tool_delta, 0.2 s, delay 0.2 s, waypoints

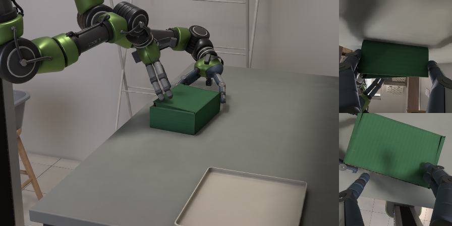R -2 471 1468, 42 90 -8, -4 -7 -100, 109, tips 0 -62 146, 12 63 147, -12 64 146. L 97 518 1555, -28 56 -78, 94 0 -33, 126, tips 0 74 145, 12 -70 147, -12 -75 145. Base. Camera 558, 1 35 94, 100 -2 0

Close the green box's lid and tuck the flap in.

R494500507510486507501t500498500i500500500m500498500 L501501500501500501488t500488503i500512503m500503501 B500501500
